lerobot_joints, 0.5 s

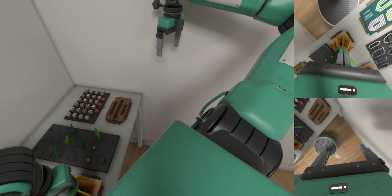R joints 15 110 -1 110 114 -97 19, 410 -527 402, 0 0 -100, 0 -100 0, 110. L joints 83 26 -88 136 84 -94 -84, 331 50 191, 0 0 -100, 24 97 0, 2. Torso joints 688. Base. Camera 109 -62 655, 47 -52 -71, -74 -67 0
{"right_j1.pos": 15.0, "right_j2.pos": 110.5, "right_j3.pos": -0.9, "right_j4.pos": 110.1, "right_j5.pos": 113.9, "right_j6.pos": -96.5, "right_j7.pos": 18.6, "right_grip.pos": 100, "left_j1.pos": 82.6, "left_j2.pos": 25.8, "left_j3.pos": -87.8, "left_j4.pos": 136.3, "left_j5.pos": 84.3, "left_j6.pos": -93.9, "left_j7.pos": -83.8, "left_grip.pos": 2, "t1.pos": 688.2, "forward.pos": 0.0, "left.pos": 0.0, "turn_left.pos": 0.0}

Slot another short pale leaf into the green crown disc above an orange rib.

{"right_j1.pos": 14.9, "right_j2.pos": 110.5, "right_j3.pos": -0.8, "right_j4.pos": 110.1, "right_j5.pos": 113.9, "right_j6.pos": -96.5, "right_j7.pos": 18.6, "right_grip.pos": 100, "left_j1.pos": 81.5, "left_j2.pos": 26.0, "left_j3.pos": -89.1, "left_j4.pos": 136.1, "left_j5.pos": 82.3, "left_j6.pos": -93.3, "left_j7.pos": -84.1, "left_grip.pos": 0, "t1.pos": 688.2, "forward.pos": 0.0, "left.pos": 0.0, "turn_left.pos": 0.0}
